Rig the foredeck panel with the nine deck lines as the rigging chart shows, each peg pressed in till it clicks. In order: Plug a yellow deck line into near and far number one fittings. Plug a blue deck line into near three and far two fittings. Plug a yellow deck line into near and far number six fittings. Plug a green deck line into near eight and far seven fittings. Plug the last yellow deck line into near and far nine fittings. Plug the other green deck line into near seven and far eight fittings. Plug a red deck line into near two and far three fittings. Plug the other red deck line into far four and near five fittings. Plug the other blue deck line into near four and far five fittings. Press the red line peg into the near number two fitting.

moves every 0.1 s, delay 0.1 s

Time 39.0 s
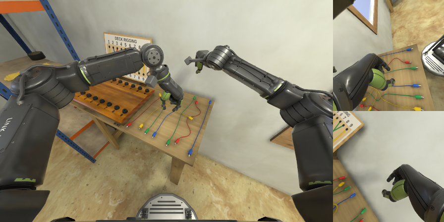C547 R545571400504587549494452587016t515525624i515568625m507543574r490540566l478540559e597558302 L503589339479598501402479508016t515475625i515431626m507457574r490460566l479461559e422545312 E500546

R521523497500489487500 L512512486489505500500
R521525497500488487500 L513512485488505500500
R521524497500488486500 L512513485488505500500
R522524497499488486500 L512513485488505500500
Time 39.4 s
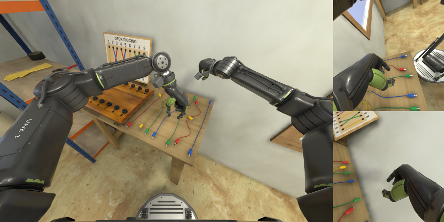C547 R554582399512586550470455584016t515525624i515568625m507543574r490540566l478540559e603561297 L508594333479597485404481519016t515475625i515431626m507457574r490460566l479461559e428550314 E500546

R522524497499488486500 L512513486488505501500
R522525497500488486500 L512513485488506501500
R522525497500488486500 L512513485488506500500
R522524497500488486500 L512513485488505500500
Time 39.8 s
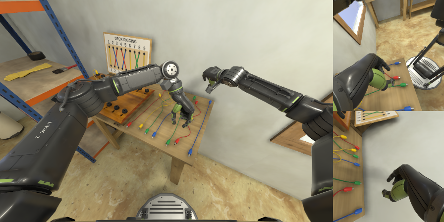C547 R565593399521583552447465577016t515525624i515568625m507543574r490540566l478540559e608562292 L514601326475592470406485530016t515475625i515431626m507457574r490460566l479461559e437557316 E500546

R521524497500488486500e506495495 L512513485488505500500e524514500
R520525497499488486500e504495496 L512514485488505500500e524514499
R519525497499488486500 L512515486488505500500e527517498
R513529496500488486500 L511520486488505500500e527521496
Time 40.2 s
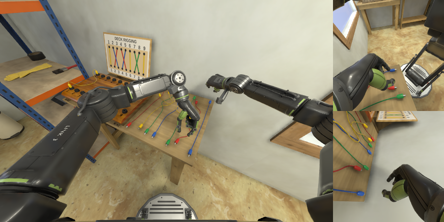C547 R575604398529578555428479567016t515525624i515568625m507543574r490540566l478540559e611561289 L519607320472585455408491539016t515475625i515431626m507457574r490460566l479461559e446563316 E500546

R506530496500488487500 L510524487488505500500e528521494
R499530496499489488500 L508526488489505500500
R494526496500491489500 L505524490491504500500
R493520496500493492500 L503519493494503500500
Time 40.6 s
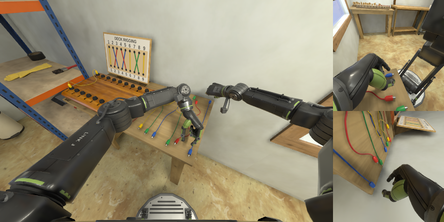C547 R577617397533573560416494554016t515525624i515568625m507543574r490540566l478540559e610562290 L523617314468576443412498547016t515475625i515431626m507457574r490460566l479461559e457572313 E500546

R494512497500495495500 L501513495497502500500
R496505498
L499501498500500500500
L499499499
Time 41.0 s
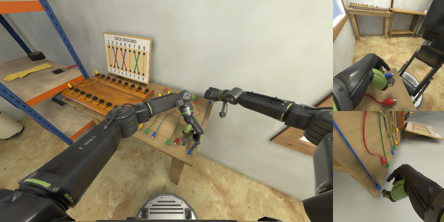C547 R576622397534571562413500549016t515525624i515568625m507543574r490540566l478540559e609564291 L524622313467573441413500549016t515475625i515431626m507457574r490460566l479461559e462577311 E500546

hold
hold
R501500499 L502502498
R503503499500499500500 L505506496500499500500
R505508499 L507511495
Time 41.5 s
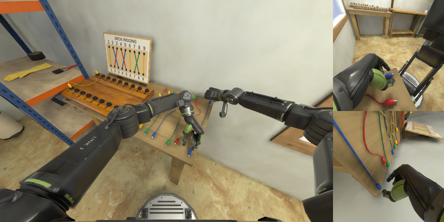C547 R577622397534571562413500549016t515525624i515568625m507543574r490540566l478540559e609564291 L525623312467573441413500549016t515475625i515431626m507457574r490460566l479461559e463577311 E500546

R505510500500499500500 L507514495500499500500
R502512499 L504514497
R499512498 L501513498
R498509498 L499509498
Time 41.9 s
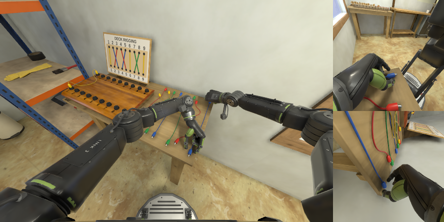C547 R578628398533571562412500547016t515525624i515568625m507543574r490540566l478540559e608565292 L528629311467573440412500548016t515475625i515431626m507457574r490460566l479461559e466580309 E500546

R498504498 L498505498
R498501498
L499500499
Rt501501500
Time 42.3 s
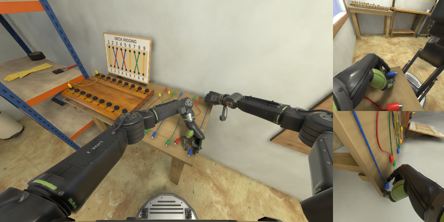C547 R579630398533571562412500547016t514525624i515568625m507543574r490540566l478540559e608567292 L528631311467573440412500548016t515474624i515431626m507457574r490460566l479461559e468582308 E500546

hold
Rt501505500i500496500 Lt499495500i500506500
R497500497499501500500 L499499499
R497499497499503500500t501506500i500495500e499499501 Lt499494500i500506500
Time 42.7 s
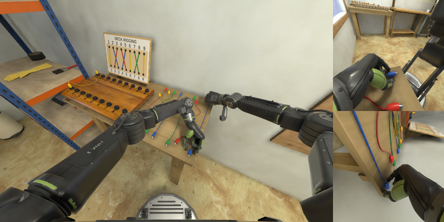C546 R579630398534571562412500548014t514526625i515567625m507543574r490540566l478540559e607567292 L528631312467573440412500548013t516473625i515434626m507457574r490460566l479461559e468582308 E500546

R497498498t501505500i501495500e499499501 Lt499495500i500507500
Rt501504500i501495500e499499501 Lt499495500i501507500
R499499498500501499500t501505500i501495500 L499499498501500500500t499495500i501507500
Rt500504500i500494500 Lt500495498i501506498
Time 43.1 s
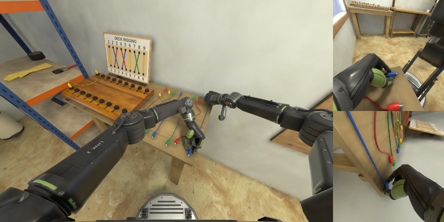C547 R578629397535571561413500550006t515532624i515562626m507543574r490540566l478540559e607566292 L528631311467573440412500548005t516468625i516440626m507457574r490460566l479461559e468581308 E500546

R499499498500500500500t501500500i500494500 Lt500486495i502514494m500500497r500500498l500499499
Rt501505498i501493498 L498499499t502477491i504522490r500500497l501500497
Rt502515495i503485494m500500497r500500498l501500498 Lt501481493i503517493m500500497l501500497
R499498498t502524491i504479490r500500497 L499497499t501488496i502511496m500500497r500500497l501499497
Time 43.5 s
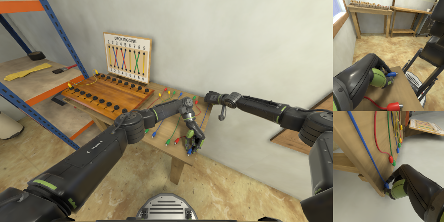C547 R578629397535571561413500550004t515533624i515560626m507544574r490540566l478540559e608566292 L528631311467573440412500548003t516467624i516442625m507457572r490460563l479461557e468581308 E500546

R498493496500501501500t502521492i504481492m500500497l501500497 L499493499501500500500m500500497r500500497l501500497
R496487494499502503500t502518494i503484494m500500497r500500497 L499487499503499499500m500500497l500500498e492490506
R493478492498504506500t501511497i501491497m500500497r500500497l501500498 L498478500506498499500m500500497r500500497l500500498
R490470491497506508500m500500497r500500497l500500498 L496471502508497498500
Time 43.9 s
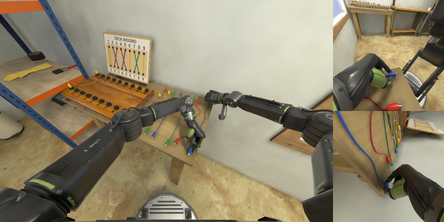C547 R577626396534573559415498552002t515534624i518559625m507544570r490540562l479540556e608566291 L528628312468575442412499547003t516467624i516442626m507456568r491460560l479461554e465580309 E500546

R485467492496508510500m500500497r500500497l500500498 L492468504509497498500m500500497r499499497l500499498
R481467493496510512500t501511497m500500497l500500498 L489467507510497498500
R477471496496510513500m500500497r500501497l500501498 L486470510511497498500m500500497
R475474499495510514500 L484473512510496498500m500499498r500499499l500499499
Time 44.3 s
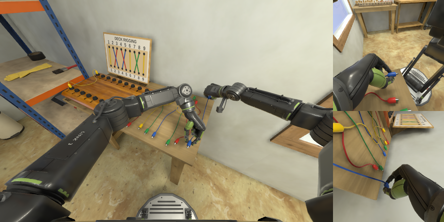C547 R571614393528581551423487563003t515534624i516560625m507544566r490540559l479540554e611563289 L525615315473584453410495543003t516467624i516442626m507456565r490459557l479460552e454572314 E500546

R473477500495510514500m500501498l500501498 L482475513510496498500e474477504
R473478500495511514500 L481475514510497498500e475478502
R473478500495511514500m500501498r500501499l500501499 L481475513510497498500m500499499r500498499l500499499
R474478500496511514500e489494511 L482476512511497498500
